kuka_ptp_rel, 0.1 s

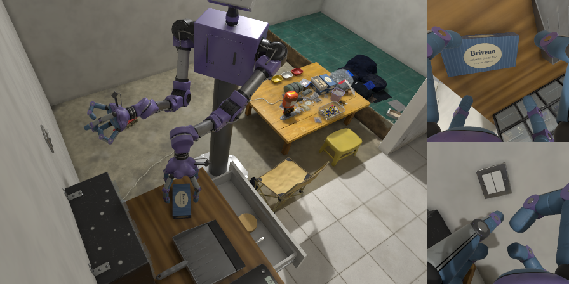R joints 21 -8 103 -46 -44 -160, 781 -345 449, 86 -49 10, -17 -48 -86, 14, tips 0 0 179, 34 0 132, 0 34 132, -34 0 132. L joints 54 -18 59 22 -124 -56, 788 97 257, 27 11 -96, 26 95 18, 147, tips 0 83 179, 83 0 179, 0 -83 179, -83 0 179. Camera 1441 464 1443, -62 -22 -75, -39 92 5

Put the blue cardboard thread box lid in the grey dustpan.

R: PTP_REL {A1 -0.02, A2 0.01, A3 0.05, A4 0.04, A5 -0.01, A6 -0.02}
R: GRIP(14.9)
L: PTP_REL {A1 -0.19, A2 -0.01, A3 -0.98, A4 -1.79, A5 1.85, A6 -0.98}
L: GRIP(147.4)
